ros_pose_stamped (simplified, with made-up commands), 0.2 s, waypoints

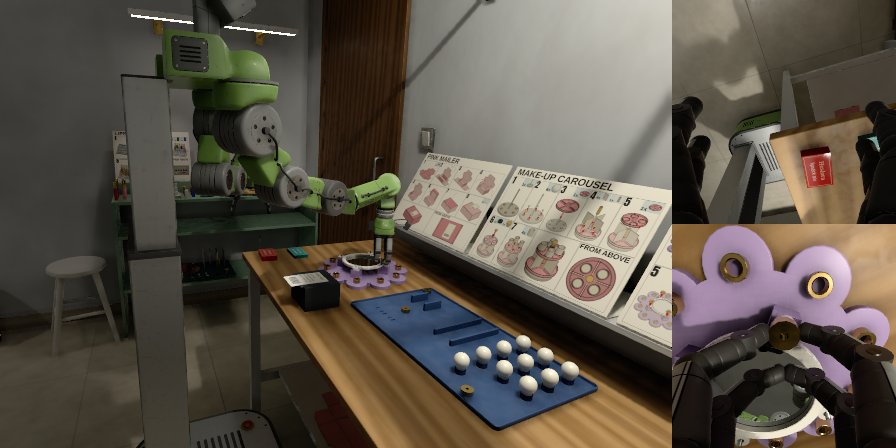R 601 52 65, 0 0 -100, -43 -90 0, 19, tips 18 -17 146, 18 18 146, -18 5 142, -18 -5 141. L 269 564 151, 0 0 -100, 95 -31 0, 126, tips 18 74 147, 18 -74 147, -18 -74 147, -18 74 147. Base. Camera -130 -1120 539, 41 88 -25, 91 -42 4
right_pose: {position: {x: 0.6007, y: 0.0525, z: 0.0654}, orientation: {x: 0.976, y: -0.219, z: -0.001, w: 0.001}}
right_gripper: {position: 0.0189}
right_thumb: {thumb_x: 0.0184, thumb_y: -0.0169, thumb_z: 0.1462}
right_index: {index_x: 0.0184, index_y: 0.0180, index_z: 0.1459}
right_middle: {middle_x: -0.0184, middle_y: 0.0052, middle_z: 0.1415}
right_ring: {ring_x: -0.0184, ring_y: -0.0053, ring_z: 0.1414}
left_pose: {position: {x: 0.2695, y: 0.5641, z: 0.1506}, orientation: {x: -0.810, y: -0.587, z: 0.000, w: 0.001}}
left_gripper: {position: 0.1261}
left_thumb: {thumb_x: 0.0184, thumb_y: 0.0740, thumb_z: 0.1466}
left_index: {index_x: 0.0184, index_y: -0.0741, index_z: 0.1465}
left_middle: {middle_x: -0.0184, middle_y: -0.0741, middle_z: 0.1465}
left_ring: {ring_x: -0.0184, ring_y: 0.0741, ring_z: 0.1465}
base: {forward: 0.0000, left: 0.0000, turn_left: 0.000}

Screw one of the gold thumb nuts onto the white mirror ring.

right_pose: {position: {x: 0.6058, y: 0.0589, z: 0.0654}, orientation: {x: 0.882, y: -0.472, z: 0.002, w: -0.001}}
right_gripper: {position: 0.0047}
right_thumb: {thumb_x: 0.0184, thumb_y: 0.0041, thumb_z: 0.1372}
right_index: {index_x: 0.0184, index_y: -0.0110, index_z: 0.1319}
right_middle: {middle_x: -0.0184, middle_y: -0.0098, middle_z: 0.1335}
right_ring: {ring_x: -0.0184, ring_y: 0.0097, ring_z: 0.1334}
left_pose: {position: {x: 0.2695, y: 0.5641, z: 0.1505}, orientation: {x: -0.811, y: -0.584, z: 0.002, w: 0.003}}
base: {forward: 0.0008, left: 0.0000, turn_left: 0.001}
